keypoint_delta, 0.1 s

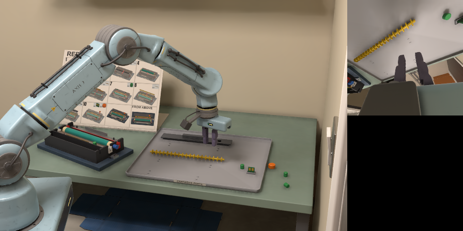R 95 655 1417, 2 100 3, 82 0 -58, 20. Base. Camera 1529, -1 37 93, 100 2 0

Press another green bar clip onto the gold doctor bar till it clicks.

R553505493497500496497500496 B500500500
